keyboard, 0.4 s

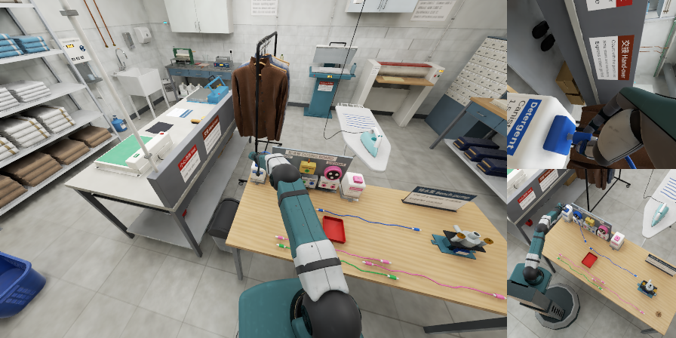R 34 731 862, 40 71 58, -78 -7 62, 3, tips 14 33 124, 16 58 126, 6 45 62. Base. Camera 1726, 0 69 72, 100 0 0

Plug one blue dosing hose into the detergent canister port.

> d2 f5 s1 x3 thumb 0 -1 0 index 0 2 1
